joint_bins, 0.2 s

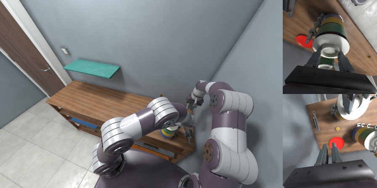R joints 0 34 16 73 0 56 0, 544 -191 269, 1 0 -100, 0 100 0, 16. L joints -49 26 38 76 -41 42 112, 426 -81 197, 38 24 -89, -52 86 1, 55. Torso joints 785. Base. Camera 20 24 863, 66 22 -72, 31 -95 0

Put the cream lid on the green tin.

128 128 128 128 128 128 128 43 128 131 130 126 126 126 131 122 128 128 128 128
